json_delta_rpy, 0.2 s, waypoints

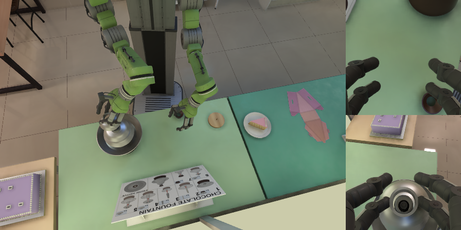R 530 -155 1110, 29 -65 -71, -92 -40 0, 27, tips 19 -21 146, 18 22 147, -18 25 147, -18 -25 147. L 471 141 930, 25 -44 -86, -87 -50 0, 64, tips 19 40 147, 18 -40 146, -18 -40 147, -18 40 146. Base. Camera 829 100 1820, -40 2 -92, -1 100 3

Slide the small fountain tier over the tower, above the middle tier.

{"right": {"position": {"x": 0.2, "y": 0.2, "z": -0.6}, "rotation": {"roll": 0.0, "pitch": 0.1, "yaw": 0.1}, "index": {"index_x": 0.0, "index_y": 0.0, "index_z": -0.1}, "middle": {"middle_x": 0.0, "middle_y": -26.0, "middle_z": -9.0}, "ring": {"ring_x": 0.0, "ring_y": 25.0, "ring_z": -9.0}}, "left": {"position": {"x": 0.4, "y": 0.5, "z": -0.3}, "thumb": {"thumb_x": 0.0, "thumb_y": -0.3, "thumb_z": 0.0}, "index": {"index_x": 0.0, "index_y": 0.2, "index_z": 0.0}, "middle": {"middle_x": 0.0, "middle_y": 0.5, "middle_z": 0.2}, "ring": {"ring_x": 0.0, "ring_y": 0.2, "ring_z": 0.0}}, "base": {"forward": -0.2, "left": 0.2, "turn_left": 0.0}}
